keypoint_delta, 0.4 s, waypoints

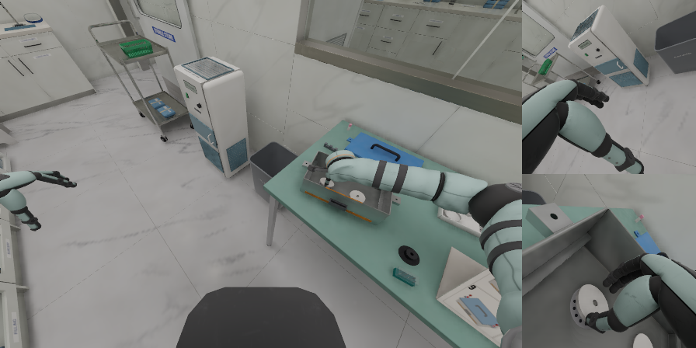R 263 541 405, 0 100 -1, 51 0 86, 41, tips 13 13 105, 17 65 105, 3 66 105. L -440 327 181, 0 100 0, 0 0 -100, 81, tips 13 10 103, 18 -89 104, 3 -90 105. Base. Head 0 44. Camera 579, 0 78 62, 100 0 0

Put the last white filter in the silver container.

R499500500509500515492500486t500512498i500492499m500497500 L500500500499501499498501499 B500500500
